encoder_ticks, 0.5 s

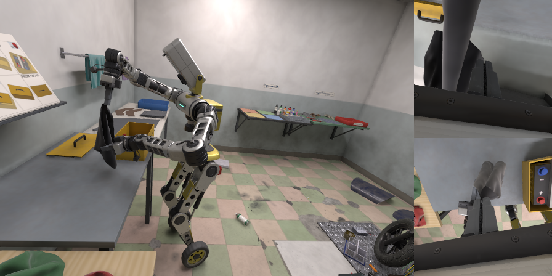R joints 110 0 -76 59 -85 101 -99, 498 52 1183, 17 11 -98, -30 -94 -16, 2. L joints 65 57 -86 118 6 -28 71, 520 105 974, 76 -55 -34, 58 81 0, 2. Torso joints 417. Base. Camera 492 1041 1400, -45 -82 -35, -89 44 13
3302,2045,1181,2720,1080,3202,918,2,2788,2697,1065,3393,2116,1728,2852,2,417,0,0,2048

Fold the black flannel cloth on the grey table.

3301,2047,1181,2725,1080,3201,921,5,2699,2697,1182,3394,2227,1724,2697,3,418,0,0,2048
